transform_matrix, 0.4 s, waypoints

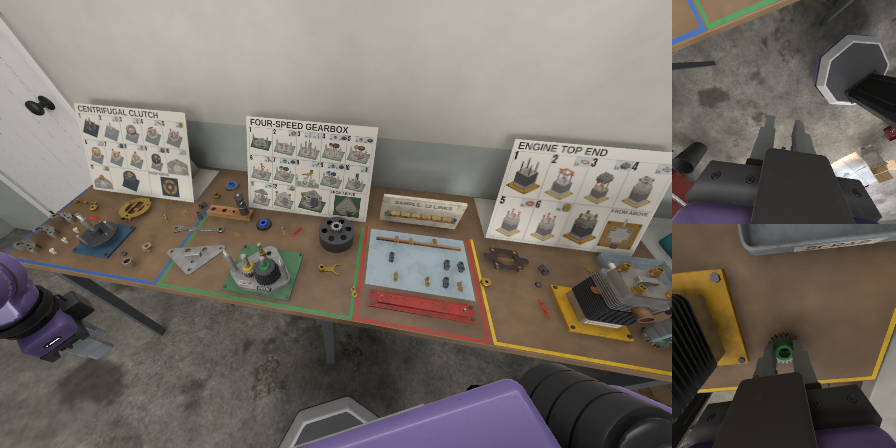R 120 -810 22, -1 0 -100, -32 -95 0, 25. L 358 363 161, 0 -1 -100, -79 -61 1, 26. Base. Camera 126 -19 633, 64 -16 -75, -24 -97 0
right matrix: 0.947 -0.322 -0.006 0.120 -0.322 -0.947 -0.002 -0.810 -0.005 0.004 -1.000 0.022; gripper: 0.025
left matrix: 0.615 -0.789 -0.003 0.358 -0.789 -0.615 -0.006 0.363 0.003 0.006 -1.000 0.161; gripper: 0.026
base: 0.000 0.000 0.000

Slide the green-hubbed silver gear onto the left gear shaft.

right matrix: 0.944 -0.331 0.000 0.120 -0.331 -0.944 0.001 -0.809 -0.001 -0.001 -1.000 0.033; gripper: 0.000
left matrix: 0.615 -0.789 -0.003 0.359 -0.789 -0.615 -0.006 0.364 0.003 0.006 -1.000 0.161
base: 0.000 0.000 -0.001
